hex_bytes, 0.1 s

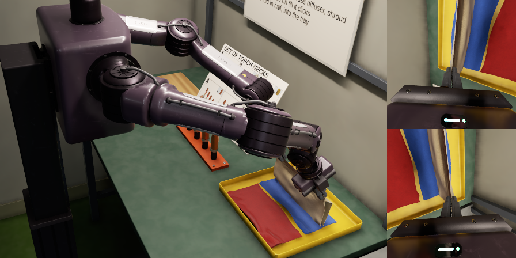R 403 844 972, 45 87 21, 78 -50 37, 2. L 317 844 1153, 45 87 21, -79 50 -37, 2. Base. Camera 970, 2 54 84, 100 -3 0

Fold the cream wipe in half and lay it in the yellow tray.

8007A881C800800800FB9806863817800800800FAC800800800
